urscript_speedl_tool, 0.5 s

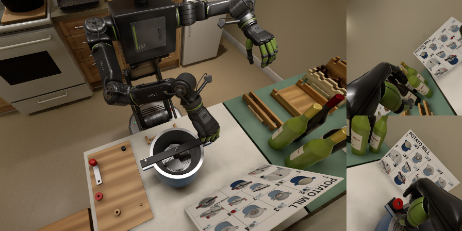R 123 559 311, 3 100 0, 70 -2 -71, 28, tips 14 17 124, 15 77 126, 6 43 74, -10 40 66, -22 40 58. L 337 421 561, 28 89 -37, -34 45 83, 50, tips 15 -14 124, 21 -79 126, 4 -79 125, -13 -80 122, -27 -82 110. Base. Camera 759, 0 81 58, 100 0 0

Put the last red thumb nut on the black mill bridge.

speedl(in_tool([-0.151, -0.104, -0.037, -0.75, -0.03, 0.32]), a=5) # right
rq_move(175) # right
set_thumb([0.000, -0.004, 0.000]) # right
set_index([0.000, 0.004, -0.001]) # right
set_middle([0.000, 0.000, 0.000]) # right
set_ring([0.000, 0.000, 0.000]) # right
set_little([0.000, 0.000, 0.000]) # right
speedl(in_tool([0.001, 0.000, -0.001, 0.00, 0.00, 0.00]), a=5) # left
rq_move(124) # left
set_thumb([0.000, 0.000, 0.000]) # left
set_index([0.000, 0.000, 0.000]) # left
set_middle([0.000, 0.000, 0.000]) # left
set_ring([0.000, 0.000, 0.000]) # left
set_little([0.000, 0.000, 0.000]) # left
set_base([0.000, 0.000, 0.000])
